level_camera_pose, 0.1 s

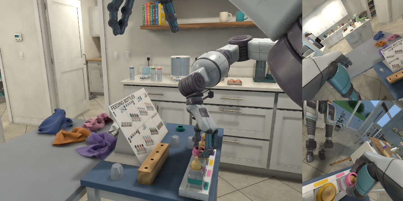R 185 408 816, -15 99 6, 33 10 -94, 47, tips 21 23 153, 30 90 154, 6 90 154. L -13 -33 602, 0 100 0, 96 0 -29, 119, tips 22 14 152, 30 -130 154, 6 -130 154. Base. Camera 535, 0 25 97, 100 2 0
R546602454485599506533510406047t500500500i500500500m500500500 L497492400500600500596500471119t500500500i500500500m500500500 B500500500

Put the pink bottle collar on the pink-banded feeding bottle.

R546603454485599505534510406032t501518497i499488498m500494499
